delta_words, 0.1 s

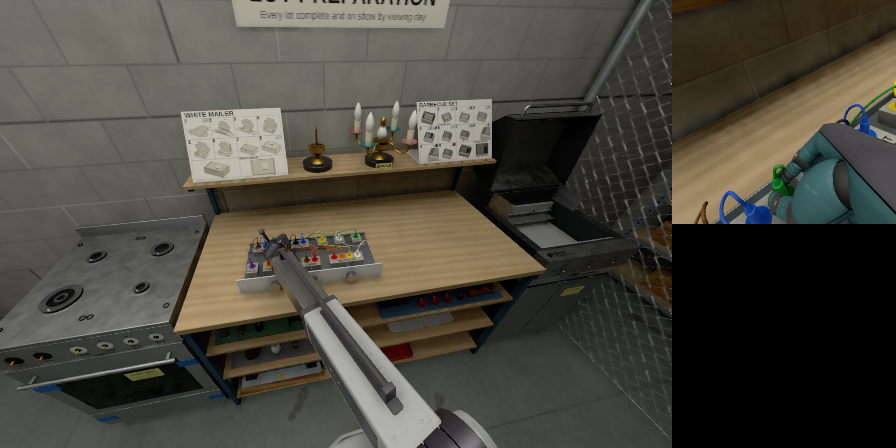R -300 767 846, -64 62 46, 64 10 76, 0, tips 16 41 122, 16 63 122, 7 33 71, -8 29 64, -17 30 57. Base. Camera 825, 0 61 79, 100 0 0

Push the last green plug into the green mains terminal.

R down 4 tipaway 0 open 1t501516493i502484496m500500499r499500500l501500501 B500500500
